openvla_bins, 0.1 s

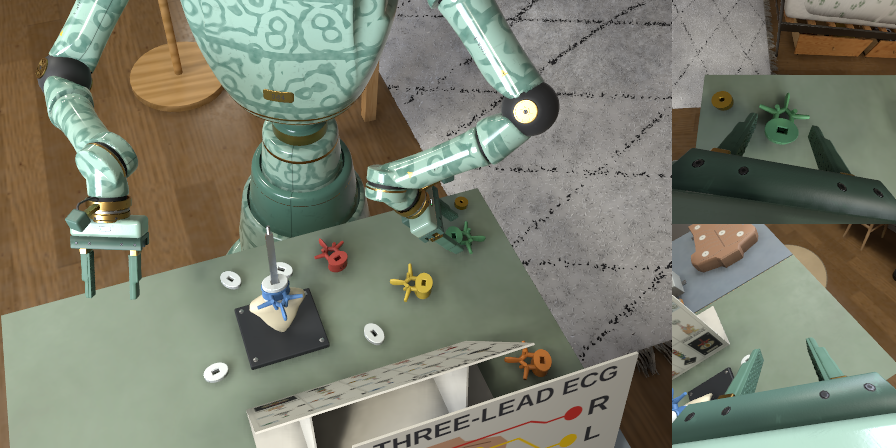R -360 106 1177, -3 97 22, -100 -3 2, 61. L 236 15 1467, 68 43 59, 3 79 -61, 72. Base. Camera 1218, 0 -60 -80

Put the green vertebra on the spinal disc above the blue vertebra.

128 128 128 128 128 128 141 128 130 131 128 128 128 166 128 128 128
